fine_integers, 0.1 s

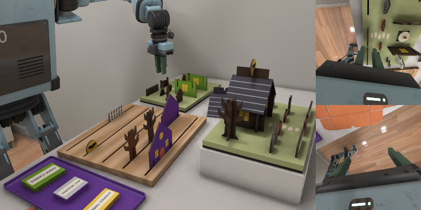R 310 -507 1058, 0 0 -100, 0 -100 0, 110. L 260 509 901, 0 0 -100, 99 -11 0, 22. Base. Camera 1026 -334 1235, -63 67 -40, 74 67 -5
30990,-50696,105755,31414,5,10,11000,25972,50850,90058,23390,20945,73,2165,0,0,0

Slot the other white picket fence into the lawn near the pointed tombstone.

31026,-50682,105715,31414,5,0,11000,26640,47228,91332,26507,16814,-12,2165,3,13,0
